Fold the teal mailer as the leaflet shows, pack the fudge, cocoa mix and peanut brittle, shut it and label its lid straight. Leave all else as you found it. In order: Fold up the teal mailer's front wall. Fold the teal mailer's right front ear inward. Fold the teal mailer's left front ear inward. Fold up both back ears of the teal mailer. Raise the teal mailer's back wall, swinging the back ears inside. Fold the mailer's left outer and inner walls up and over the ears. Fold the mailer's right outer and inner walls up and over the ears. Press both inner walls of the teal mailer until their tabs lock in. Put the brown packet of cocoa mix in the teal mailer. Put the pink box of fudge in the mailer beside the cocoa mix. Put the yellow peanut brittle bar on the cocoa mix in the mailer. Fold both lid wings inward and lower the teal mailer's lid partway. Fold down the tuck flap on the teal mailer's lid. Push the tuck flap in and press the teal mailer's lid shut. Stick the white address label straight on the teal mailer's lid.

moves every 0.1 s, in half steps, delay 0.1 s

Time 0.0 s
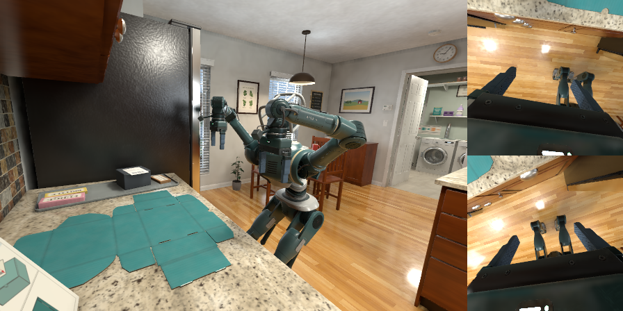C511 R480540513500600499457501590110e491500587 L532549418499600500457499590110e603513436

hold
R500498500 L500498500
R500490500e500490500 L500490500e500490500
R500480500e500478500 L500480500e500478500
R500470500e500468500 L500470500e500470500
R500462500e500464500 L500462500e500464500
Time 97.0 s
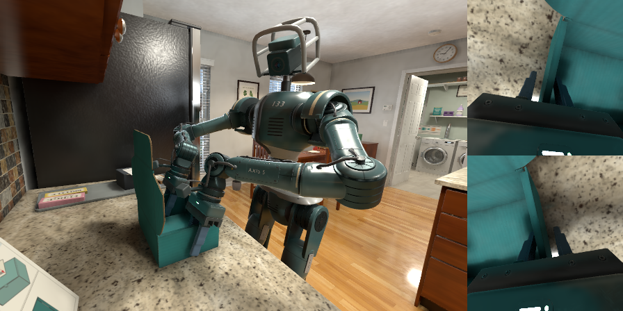C511 R443582415469593479445500583035e442524500 L474582368469593478444501583034e559528347

R513422513510500483500 L520428508510498486500
R509406528512504482500 L528412505513500484500
R502414549512512482500 L535414498512502482500
R488436578508526487500 L552430481510510486500
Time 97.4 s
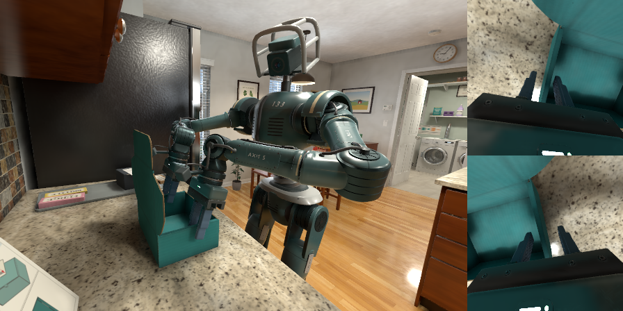C511 R445566420479597487447500585059e439515502 L479567369479596484444501583034e559521344

R475460605504538492500 L572450467509520489500
R471472620501544494500e495480603 L587466457507526493500
R468480624502548496500 L593478451507528495500
R462488625503552498500 L595490444507530495500
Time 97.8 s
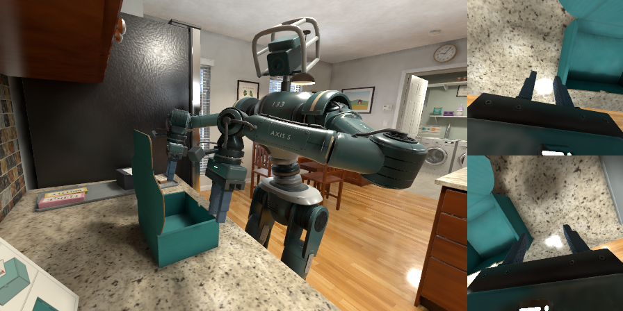C511 R440557439482598493469501595071e437512517 L493557362484598492456500590034e572516341

R457496622502554499500 L596496442505534497500
R453502619502554499500 L594500443503534498500
R451506619502556499500 L596502442504534499500
R451508616502558499500 L596504442504534499500
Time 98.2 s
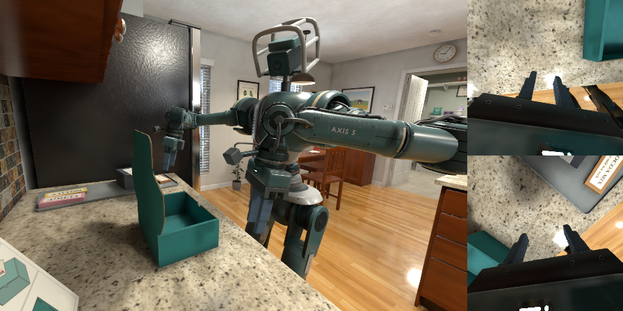C511 R431556466482598501508500600071e442510541 L514555349484599499479497598034e598509343

R450510614500558500500 L588504444503532498500
R449522610500552500500 L552502467502520499500
R445536603503548501500 L518500490
R441558591503540501500
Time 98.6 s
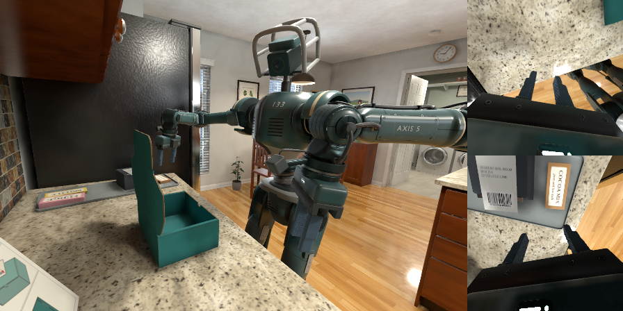C511 R420559492485599508549501587071e452508559 L531556338485599505500495600034e614501349

R446570576500532500500
R467546547500518500500
R491516516
R500502500501500502500e498490501
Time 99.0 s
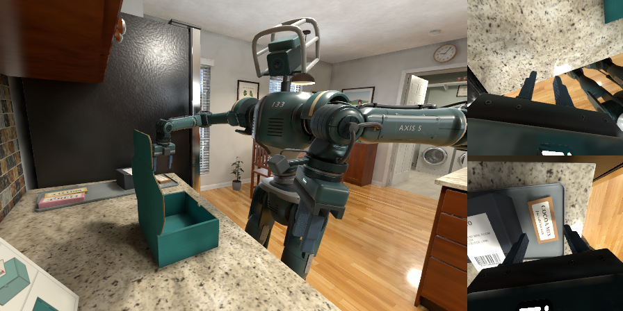C511 R409571508488599512569500573071e456508565 L531556339485599505501495600034e614501350

R501500497e499494498
hold
L500502500
hold
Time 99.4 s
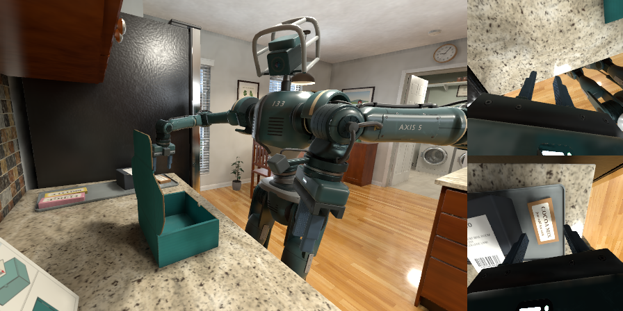C511 R409571508488598512569500572071e456508565 L531556339485599505501495600034e614500350

hold
hold
R499498498
R499496498
hold
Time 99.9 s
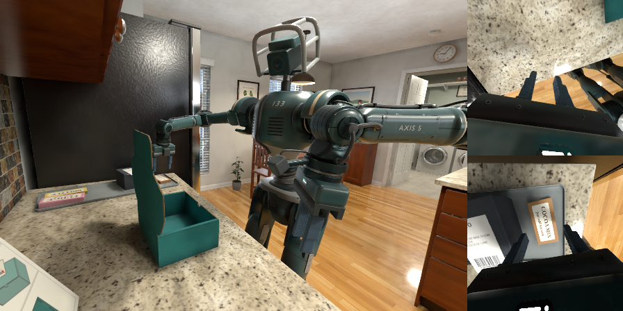C511 R409571508487598512569500573071e456508565 L531556338485599505501495600034e614501350

hold
hold
R497524502
R493546505
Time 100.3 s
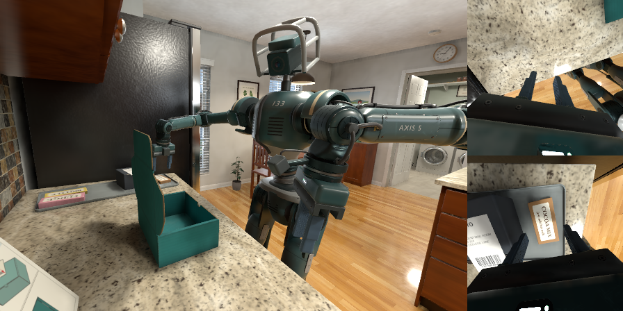C511 R409572508487598512569500573071e456508565 L532556338485599505501495600034e614500350

R493548505
R495540503
R499536503
R498530501
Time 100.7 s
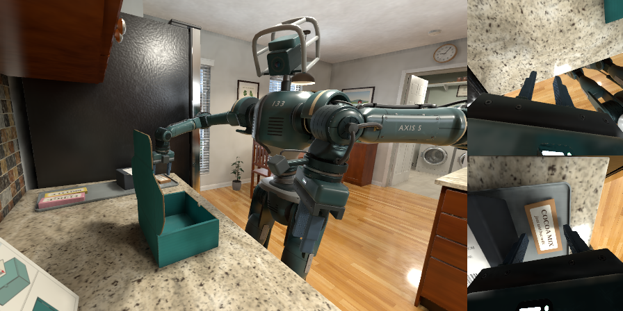C511 R408581509488598512569500572071e456510564 L531556338485599505501495600034e614500350

R500518500
hold
hold
hold
hold
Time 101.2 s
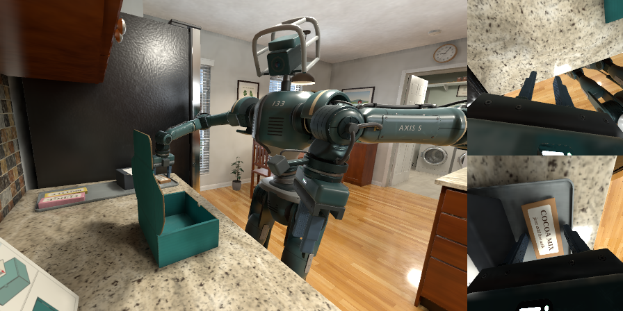C511 R408584509487598512569500573071e455511563 L532556338485599505501495600034e614500350

R498500501500500500496
hold
R500500500500500500496
hold
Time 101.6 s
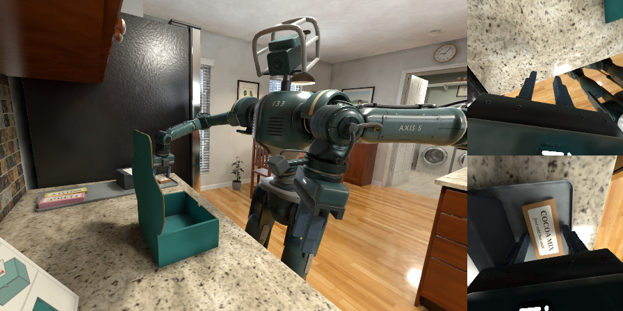C511 R408584509487598512569500573062e455511563 L532556338485599505501495600034e614500350

R500500500500500500496
hold
R500500500500500500496
hold
R500500500500500500496
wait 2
R504466499
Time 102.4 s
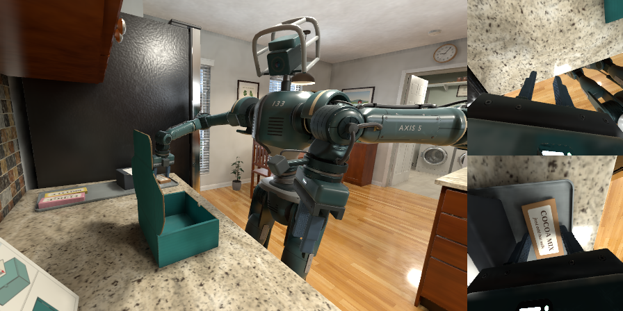C511 R408584509487598512569500573057e455511563 L531556338485599505501495600034e614500350

R508436494
R523432477500494500500
R539442458500488500500
R552452442500484500500
